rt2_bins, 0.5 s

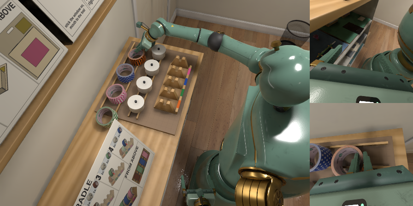R 726 -381 915, 60 16 -78, 21 -98 -4, 13. L 218 160 796, 34 -81 -47, -93 -37 -4, 110. Camera 306 414 1823, 19 -47 -86, -94 -35 -1

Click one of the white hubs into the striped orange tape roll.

0 144 122 134 124 99 128 255 128 128 128 128 128 128 0
